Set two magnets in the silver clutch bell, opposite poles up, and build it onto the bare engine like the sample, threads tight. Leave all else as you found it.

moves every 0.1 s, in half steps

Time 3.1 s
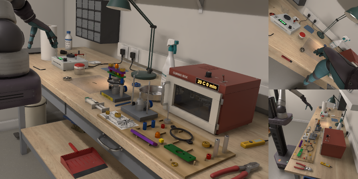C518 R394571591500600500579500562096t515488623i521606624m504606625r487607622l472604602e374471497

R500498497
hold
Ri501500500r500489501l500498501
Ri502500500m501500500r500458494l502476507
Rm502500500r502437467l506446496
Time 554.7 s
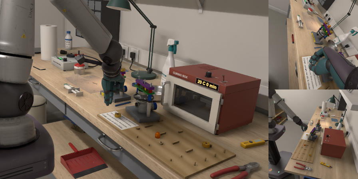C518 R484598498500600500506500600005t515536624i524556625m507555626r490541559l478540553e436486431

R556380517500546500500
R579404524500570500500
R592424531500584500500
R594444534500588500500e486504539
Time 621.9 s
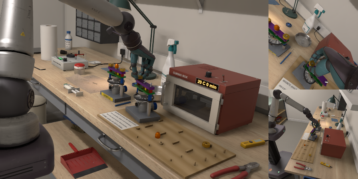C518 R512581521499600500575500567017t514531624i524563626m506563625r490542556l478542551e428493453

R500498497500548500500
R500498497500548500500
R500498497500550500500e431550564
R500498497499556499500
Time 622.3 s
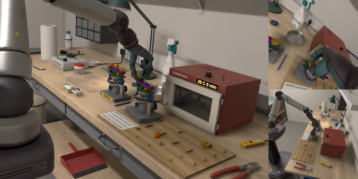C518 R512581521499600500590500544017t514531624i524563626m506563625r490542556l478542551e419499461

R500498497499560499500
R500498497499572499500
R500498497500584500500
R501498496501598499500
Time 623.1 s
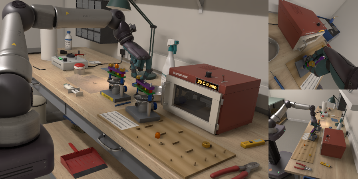C518 R512581521500600500584500446017t514531624i524562626m506563625r490542556l478542551e409529487

R501498496500614500500
R500498494499602501500
R500498494499584501500
R500498494500556503500t503511497i499494498r500501499
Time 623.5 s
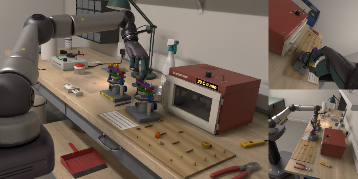C518 R512581521501600500545499411017t514531624i524562626m506563625r490542556l478542551e422539495

Rt502508498i499495498m500497498
Rt501503500i500499500m500499500r500501500
Rt500499500i500502500m500501500r500499500
Rt500498499i500504500m500504500
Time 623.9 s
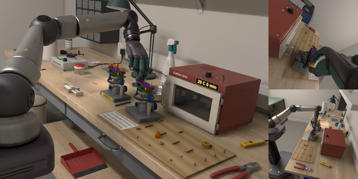C518 R512581521501600500537500407020t514528625i524563626m506563625r490542556l478542551e427540495

Rt500496499i500505500m500506500
Rt500495500i500506500r500499504l500499501
R500500497500500500500t501496500l501498506
Rt501499500r500499507
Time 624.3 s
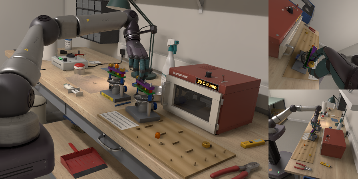C518 R512581521500600500537500407031t514524624i524570626m506569625r490541560l479540555e427540495

Rl500499502
Ri500499500m501501500r500500504l500500502
Rr500500502
Rr500500502
Rl500500502
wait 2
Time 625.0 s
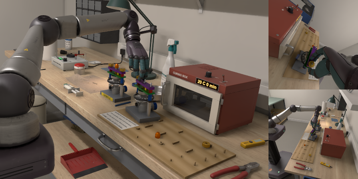C518 R512581521500600500537500407030t515524624i524569625m507570625r490540566l478539559e427540495

R500498497500474500500l501500500
R501498499500446500500
R499496499500410500500e409468477
R499496499500384500500
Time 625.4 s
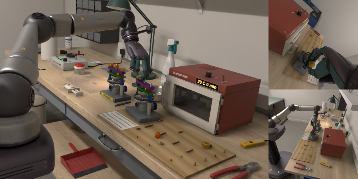C518 R512581521500600500557500418030t515524624i524569625m507570625r490540566l479539559e420537494

R498496496500368500500
R500498494501360499500
R498498493500360497500
R498500496501366496500e498366394
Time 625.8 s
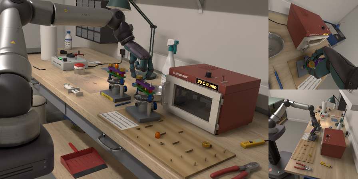C518 R512581521498600500597502478030t515524624i524569626m507570625r490540566l479539559e407522483

R497500497501382496500
R497500497501398496500
R498498496500414497500
R498496496501426499500
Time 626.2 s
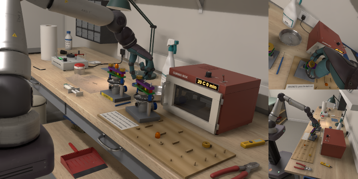C518 R512581521499600499593501537030t515524624i524569626m507570625r490540566l479539559e414503466

R500494497501432499500
R500494497503438500500
R500494497501438499500
R500496497501438499500
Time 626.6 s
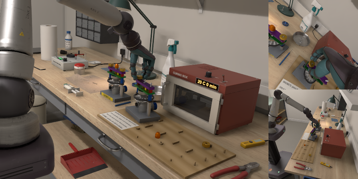C518 R512581521499600499574501567030t515524624i524569625m507570625r490540566l479539559e427494454

R498496496501432499500e572480452
R500496497503428500500
R500494497503418500500
R500496497503406500500
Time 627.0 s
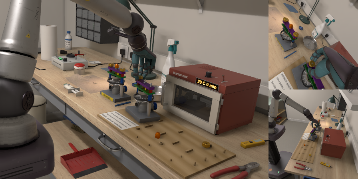C518 R512581521499600499543501590030t515524624i524569625m507570625r490540566l479539559e439491448

R500496497503392500500
R501496499503378500500e593534524
R501496499503370500500
R500498497501370501500
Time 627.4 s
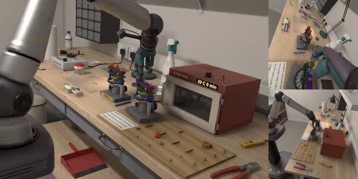C518 R512581522500600499482501598030t515524624i524569625m507570625r490540566l479539559e453495450

R501500496501382501500
R501500493501402501500t500504500i500494500m500495500
R501500493501434501500
Rt500504500i499494500m500495500
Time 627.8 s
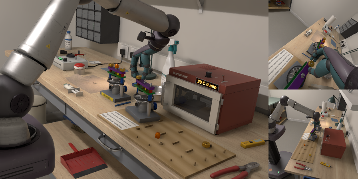C518 R512581521500600500432500573023t515527624i524565626m507566625r490540566l479539559e465503455

R498498496499486501500t500504500i499494500m500495500
Ri500499500m500495500
Rt500499500i500497499m500499500
Rt501504499i499495499m499498499r500500499
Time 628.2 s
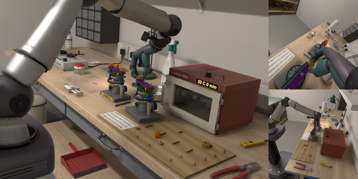C518 R512581521500600500427500569020t515528624i524563626m507563626r490540566l479539559e466504456

Rt501506498i499495498m499497498r500500497l500500497
hold
Rt500506499i499495499m500497499r500500497
Rr500500497l500500498
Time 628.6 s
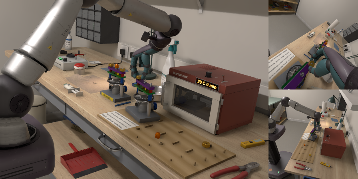C518 R512581521499600500427500569018t515529624i524562626m506562625r490540562l479539556e466505456

Ri499494499l501501498
Rr500501497l501501498
hold
Rl500501498
R501500496500502500500t501506498r500501499
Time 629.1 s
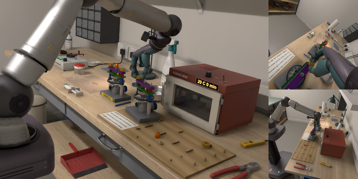C518 R512581521499600500427500569018t515529624i524562626m506562625r490541559l479541554e466505456

R501500496500520500500r500501499
R500500497500540500500t501507498m500496498r500501499
R500498497501566499500i499494498r500501499e451464479
R500498497501584499500t501508499i499493498r499501498l500500499
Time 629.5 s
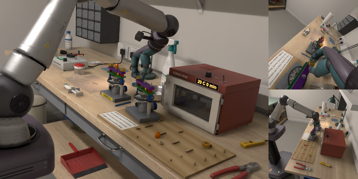C518 R512581521499600500445500584017t515529624i524562626m506562625r490542558l479541553e463502454

R500498497501598499500t501508498
R501498496500604500500i499494498
R501498496500606500500r500501499
R500498494501602499500
